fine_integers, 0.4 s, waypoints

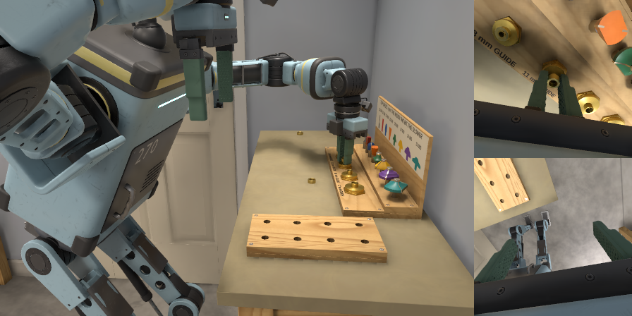R 348 -275 301, 1 -1 -100, 0 -100 1, 110. L 543 251 42, 1 1 -100, 62 -79 -1, 16. Base. Camera 509 -751 396, -25 91 -33, 97 25 -4
34836,-27486,30081,31364,10,106,11000,54279,25073,4245,-29579,-10246,-158,1624,0,0,0

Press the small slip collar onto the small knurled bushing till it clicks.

34856,-27468,30077,31362,11,103,11000,54314,24854,3885,-29561,-10211,-134,38,-6,-1,0
